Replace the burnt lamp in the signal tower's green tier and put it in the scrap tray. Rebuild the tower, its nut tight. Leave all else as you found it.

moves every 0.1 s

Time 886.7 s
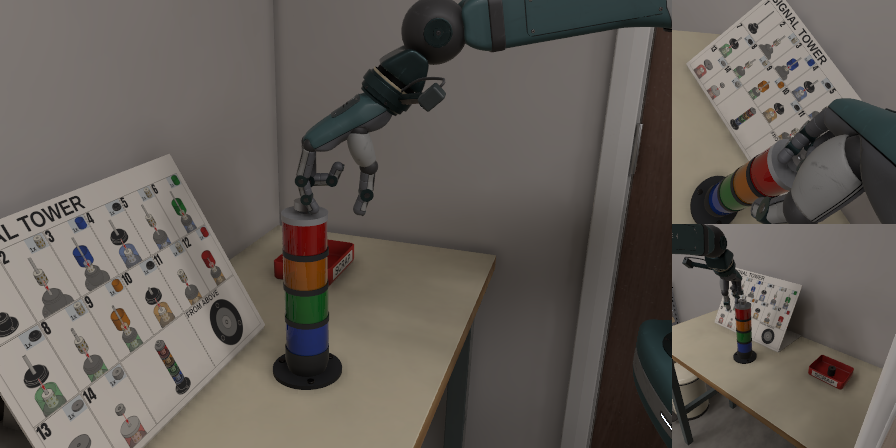C521 R495568446500600500400500503027t515517624i515573625m506544574e612511446

R489501513500503500500i500506501
R498500522499505500500
R502500527500506500500i498502500
R508501525500505500500
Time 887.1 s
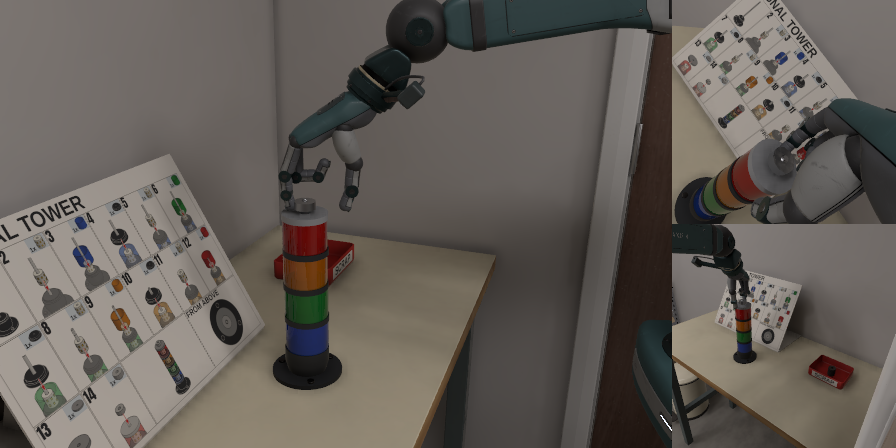C521 R492568452500600500400500508033t515517624i516585626m506544574e610511447

R515500517500504500500i498492500
R519499503500501500500i500496500
R519500490500498500500
R510500479500495500500
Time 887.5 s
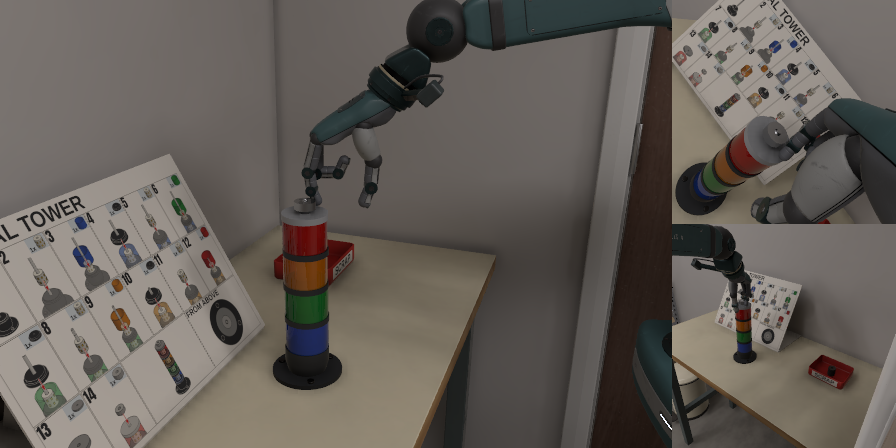C521 R499569454500600500400500510029t515517624i515578626m506544574e617510446

R496499474500494500500
R484500478500495499500
R478501488i500502500
R481501501500500500500i500504500
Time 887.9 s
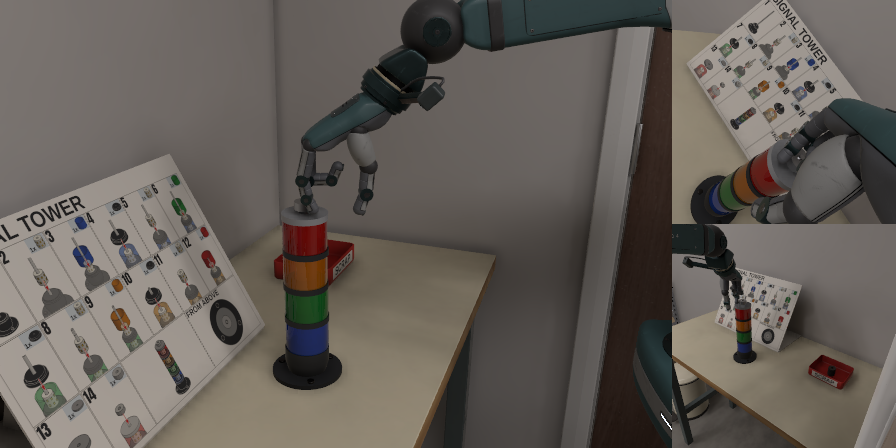C521 R495568446500600500400500503027t515517624i516573625m506544574e612511446

R489501513500503500500i500505500
R498500522500505500500i499506500
R502500528500506500500
R506500530500506500500
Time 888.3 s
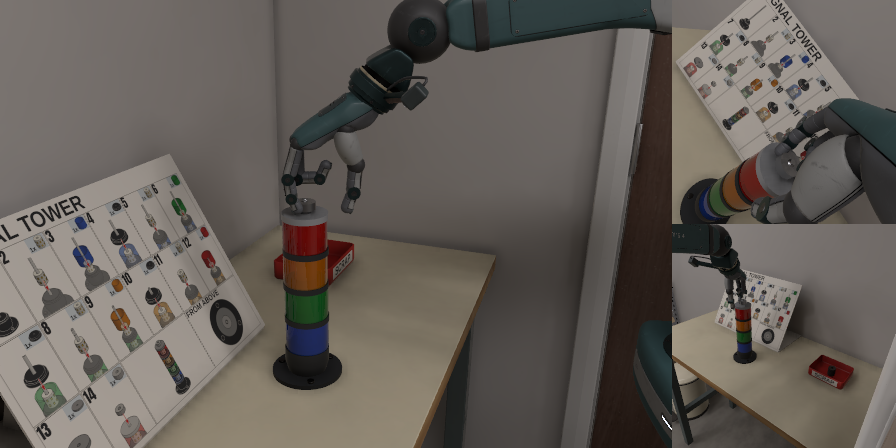C521 R492568449500600500400500506031t515517624i522582626m506544574e610511446

R513501529499506500500i492498499
R521500514500503500500i494490499
R521499490500499500500i499495500
R510500479500496500500i501497500
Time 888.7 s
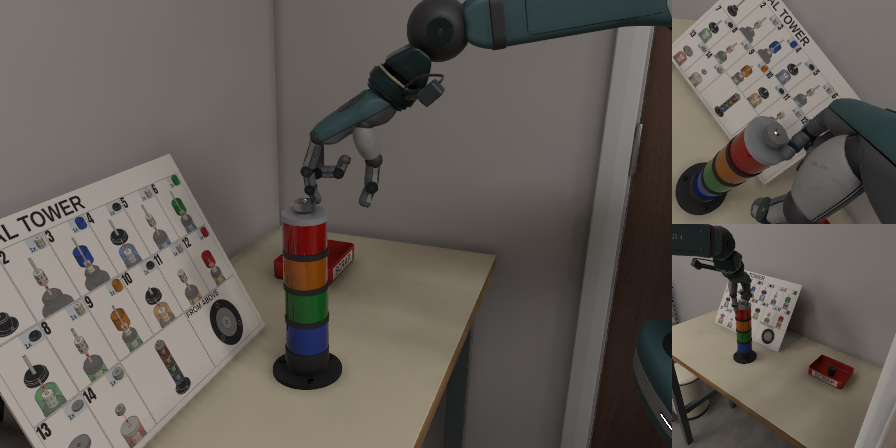C521 R498568455500600500401500510030t515517624i514579625m506544574e616510446

R496500475500494500500
R485500478500494499500
R478501487
R481501501500500500500i500503501
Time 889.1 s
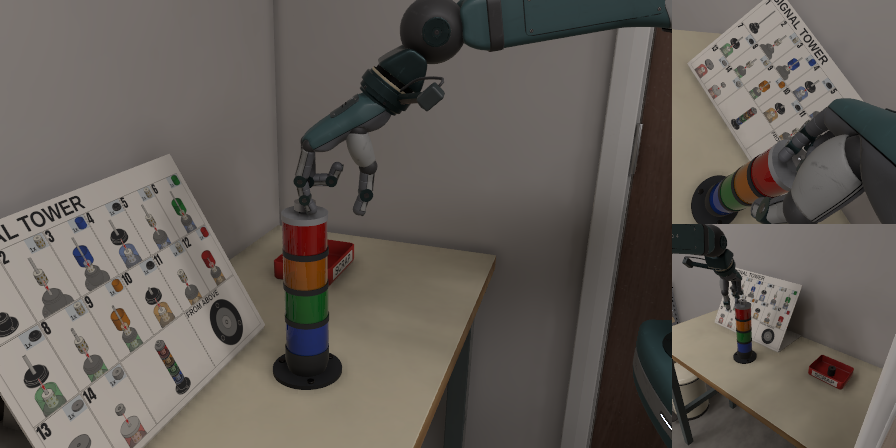C521 R496568446500600500400500503028t515517624i515575625m506544574e612511446

R490500514500503501500
R498499517500504501500i499504501
R499500514i498507500
R499500513i497508500
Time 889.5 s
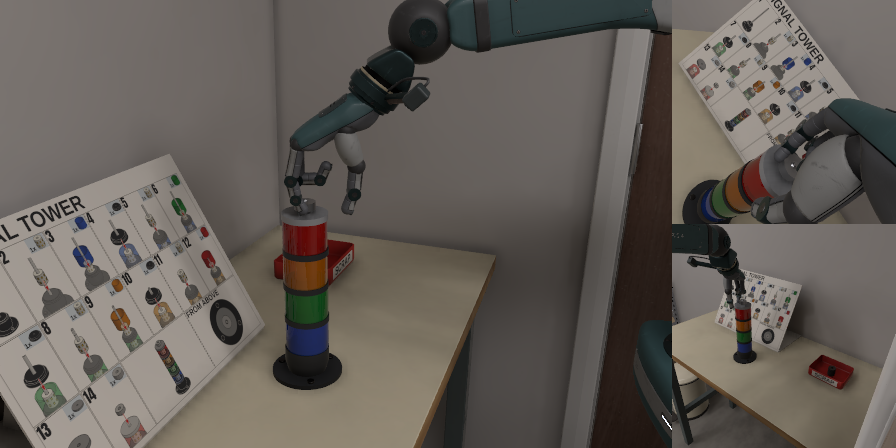C521 R493568447500600500400500505026t515517624i519572626m506544574e610511446

Ri496509500
R499500512i494510500
R500500518499504500500i493511500
R501500528499506500500i493512500
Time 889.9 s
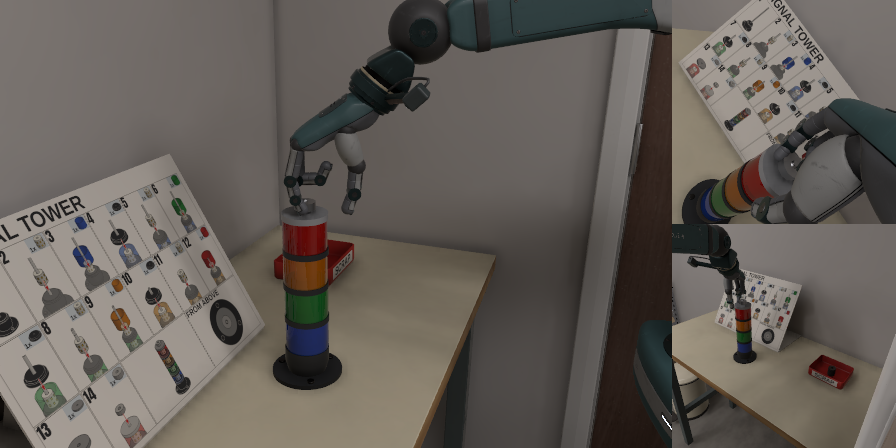C521 R493568447500600500400500505026t515517624i520573625m506544574e610511446

R501500534499507500500i491512500
R500500536i488512499
R499496537499506500500i486511499
R500487538i485511498
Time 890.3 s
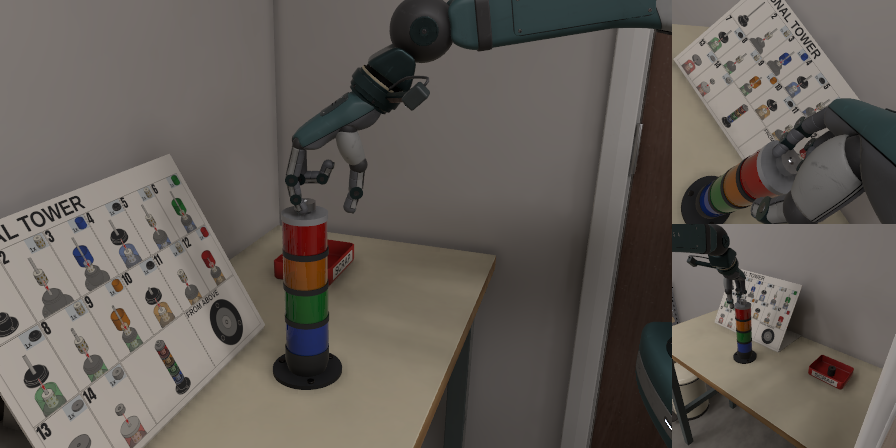C521 R493568448501600501400501508028t515517624i523575626m506544574e610511447

R504477536i484511498
R512466533498503503500i482510497
R525467523i488501498
R533472495499499501500i501493500
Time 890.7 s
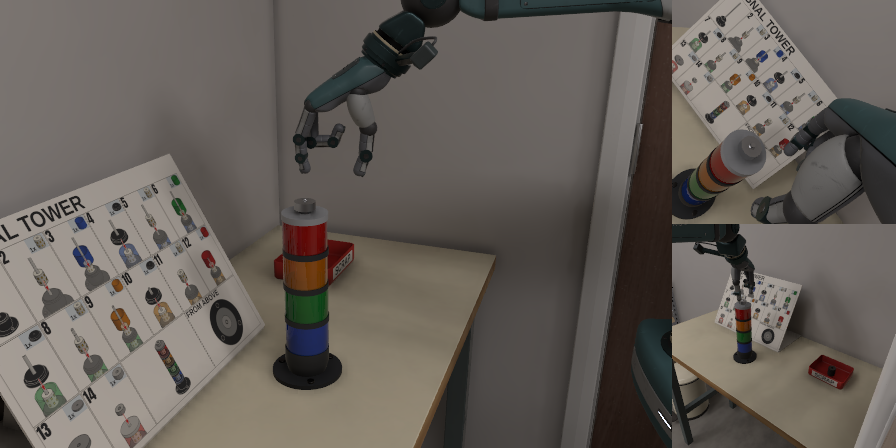C521 R498557458500600499401500511033t515517624i512587625m506544574e615510447

R531478476501497500500i503491501
R526483487500497500500
R516490497i502497500
R507496495500499499500
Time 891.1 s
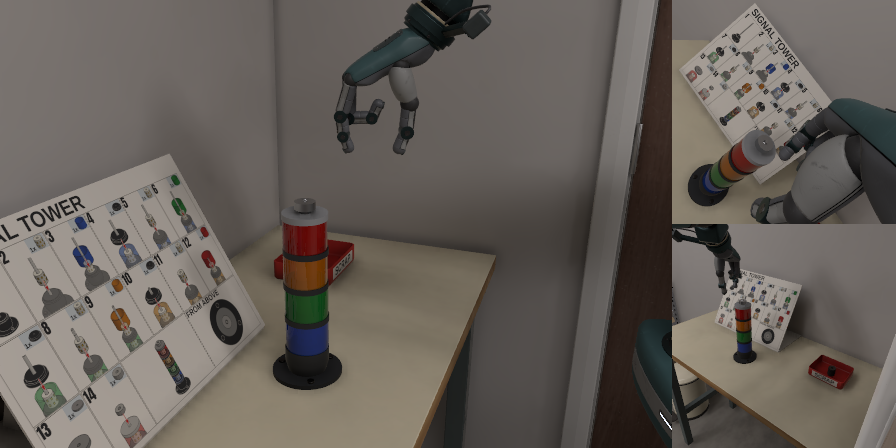C521 R509550450499600499400499507029t515516624i515578626m506544574e626510446

hold
R500500502
hold
R500500500
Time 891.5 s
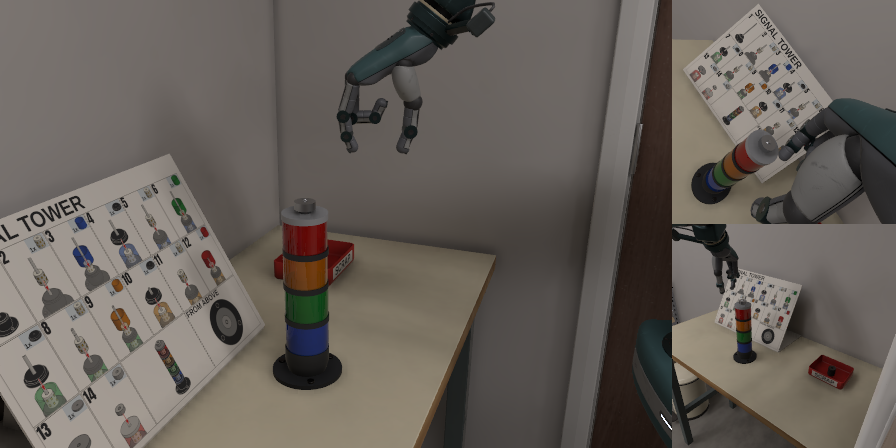C521 R509550450500600500400500507029t515517624i515577625m506544574e626510446

R500500501
hold
hold
hold
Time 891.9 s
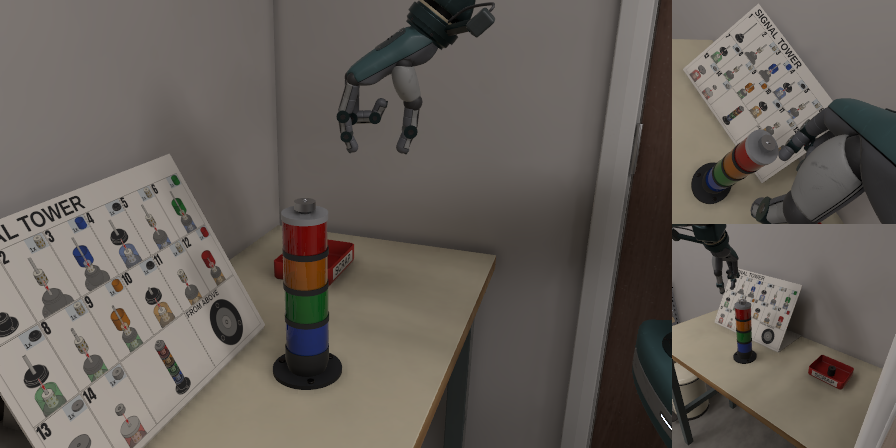C521 R509550450500600500400500507029t515517624i515577625m506544574e626510446

hold
hold
hold
hold
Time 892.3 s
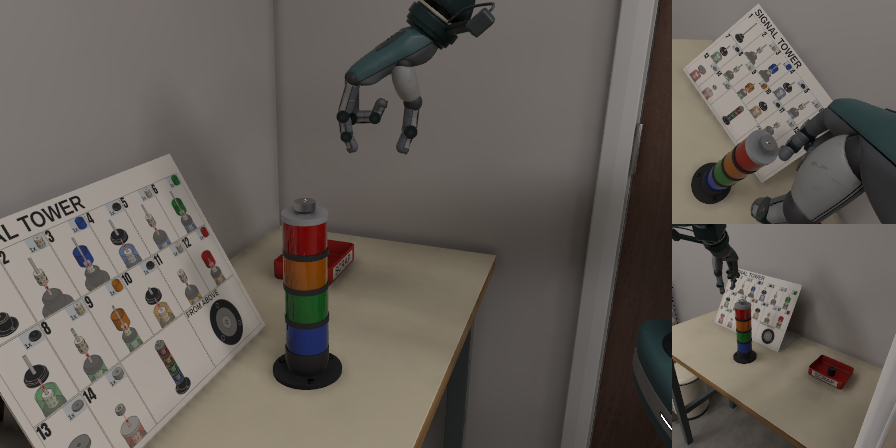C521 R509550450500600500400500507029t515517624i515577625m506544574e626510446

hold
hold
hold
hold
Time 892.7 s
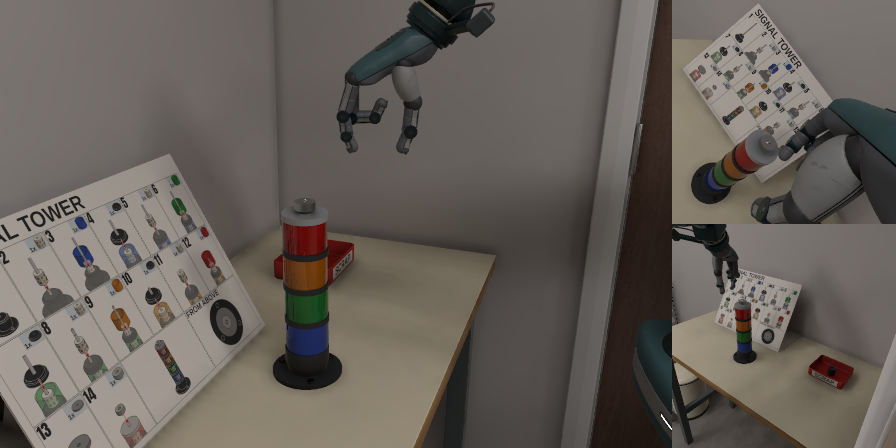C521 R509550450500600500400500507029t515517624i515577625m506544574e626510446

done
